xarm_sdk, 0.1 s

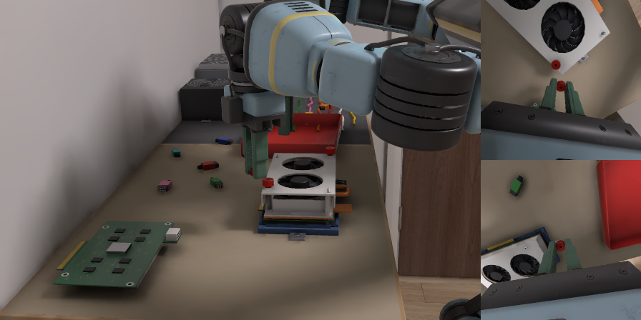R 496 -79 101, 1 0 -100, -25 -97 0, 16. L 551 173 106, 0 1 -100, -45 89 1, 16. Base. Camera 536 1070 409, 4 -95 -31, -100 -3 -4
right.set_servo_cartesian([496.5, -78.8, 100.6, -180.0, -0.5, -14.7])
right.set_gripper_position(124)
left.set_servo_cartesian([551.1, 173.2, 105.7, 179.6, 0.0, -153.5])
left.set_gripper_position(124)
base.move(0.0, 0.0, 0.0)

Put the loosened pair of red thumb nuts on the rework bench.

right.set_servo_cartesian([493.3, -93.9, 72.0, -180.0, -0.5, -39.3])
right.set_gripper_position(72)
left.set_servo_cartesian([590.4, 172.8, 89.3, 179.9, 0.0, -173.4])
left.set_gripper_position(72)
